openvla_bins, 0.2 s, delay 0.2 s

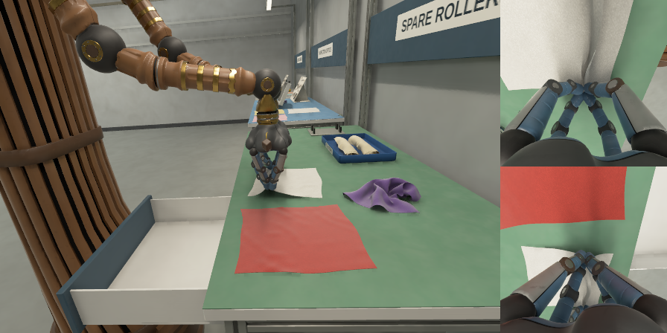R 62 50 773, 7 95 30, -63 -19 75, 6, tips 0 -6 182, 6 7 182, 2 20 174, -8 5 183. L 88 -7 1002, 8 92 39, -77 30 -56, 5, tips 0 14 176, 12 -1 175, 0 -11 174, -8 1 173. Base. Camera 1186, -7 -94 -34

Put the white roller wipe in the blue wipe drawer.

128 128 128 128 128 128 0 128 128 128 128 128 128 128 128 128 128 128 128 128 124 126 128 128 128 0 128 128 128 128 128 128 128 128 128 128 128 128 128 128 128
